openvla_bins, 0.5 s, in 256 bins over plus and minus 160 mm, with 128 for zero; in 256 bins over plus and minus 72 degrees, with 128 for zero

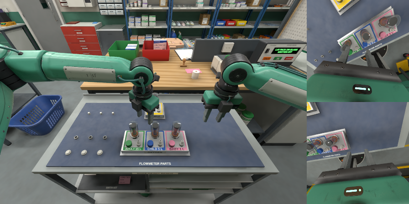R 232 65 479, -1 76 65, 100 1 0, 42. L -35 64 504, 0 75 67, 75 44 -49, 52. Base. Head 0 41. Camera 569, 0 -75 -66

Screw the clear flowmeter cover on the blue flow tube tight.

128 128 128 128 128 128 97 80 123 107 129 108 111 120 128 128 128 128 128
